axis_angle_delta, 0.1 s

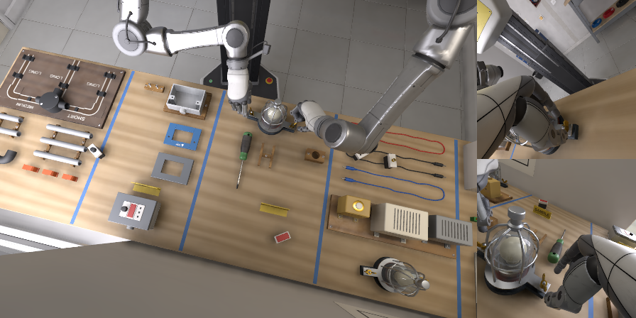R 460 1 910, 7 24 -97, 98 -22 2, 22, tips 14 24 134, 16 77 135, 6 47 81, -11 43 72. L 520 174 914, -8 -22 -97, 97 21 -13, 13, tips 15 -30 134, 16 -72 136, 6 -47 79, -11 -43 71. Base. Camera 865 -52 1675, -27 2 -96, 2 100 2

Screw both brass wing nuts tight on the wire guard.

right position: 0.0 0.4 -0.9; rotation: 0.01 0.18 -0.98 6.6; gripper: 2.2; thumb: 0.0 0.0 0.0; index: 0.0 0.0 0.0; middle: 0.0 0.0 0.0; ring: 0.0 0.0 0.0
left position: -0.1 0.1 -0.1; rotation: 0.07 0.23 0.97 22.6; gripper: 0.8; thumb: 0.1 -0.3 0.0; index: 0.0 0.5 0.0; middle: 0.0 0.0 0.0; ring: 0.0 0.0 0.0
base: 0.0 0.0 0.0
